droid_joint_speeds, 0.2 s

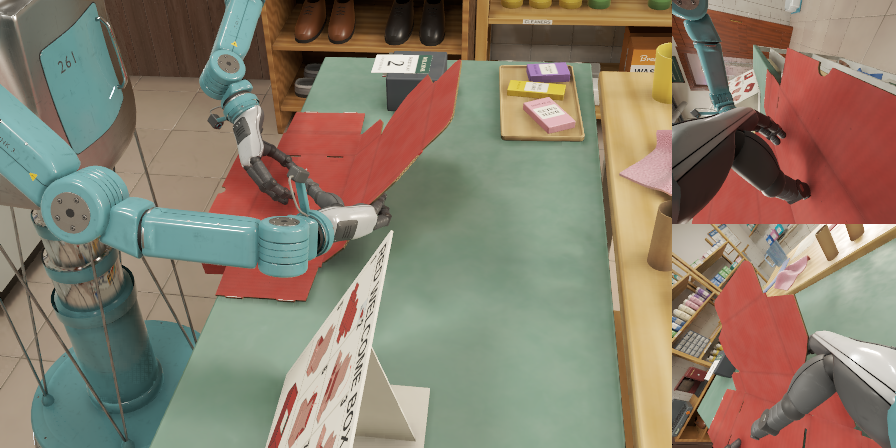R joints 49 16 -16 46 89 -72 16, 591 -115 954, -31 93 -19, 90 23 -38, 96, tips 15 -12 123, 22 106 124, 4 106 125. L joints 70 30 -106 111 2 -44 22, 458 9 878, 67 4 -74, -9 100 -3, 75, tips 15 -3 124, 20 -93 125, 4 -91 126. Torso joints 349. Base. Camera 836 -1095 1690, -21 76 -62, 98 20 -7

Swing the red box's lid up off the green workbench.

[0.02, -0.01, 0.01, -0.05, 0.02, -0.03, 0.02, 0.00, 0.000, 0.000, 0.000, 0.000, 0.000, 0.000, 0.000, 0.000, 0.000, -0.18, 0.24, 0.08, -0.20, -0.51, 0.88, -0.06, 0.26, 0.000, 0.000, 0.000, 0.000, 0.000, 0.000, 0.000, 0.000, 0.000, 0.000, 0.000, 0.000, 0.00]
